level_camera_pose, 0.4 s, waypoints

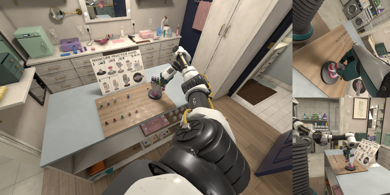R 141 523 627, -17 97 15, -78 -4 -62, 5, tips 13 33 123, 15 62 126, 7 45 62, -11 43 56, -22 42 51. Base. Head -48 46. Camera 678, 1 73 69, 100 -1 0
R535631407483597515422496438005t500500500i500500500m500500500r500500500l500500500 B500500500 E500500

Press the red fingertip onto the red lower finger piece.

R536630406475594524429499430019t501490501i500510499m500500505r500499504l500498502 E501500
